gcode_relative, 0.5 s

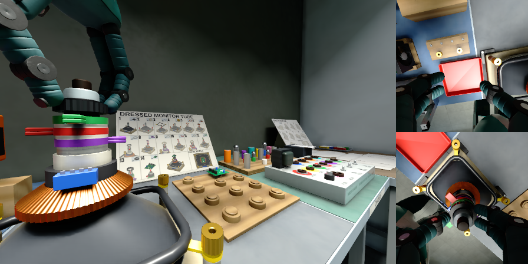R 339 96 230, 0 0 -100, 95 -32 0, 35, tips 0 -26 145, 12 26 146, -12 26 147. L 346 333 228, 0 0 -100, 17 -99 0, 53, tips 0 36 145, 12 -34 146, -12 -35 147. Base. Head -7 2. Camera 183 -11 197, 99 -12 -4, -12 -99 0

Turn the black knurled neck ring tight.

T1 G91 G1 X0.7 Y0.6 Z0.6 A0.1 B0.1 C-23.1 S40.9
T1 M100 (thumb) 0.0 -16.5 4.1
T1 M100 (index) 0.0 11.6 2.3
T1 M100 (middle) 0.0 13.7 3.3
T2 G91 G1 X0.0 Y0.0 Z0.0 A0.0 B0.0 C0.0 S53.7
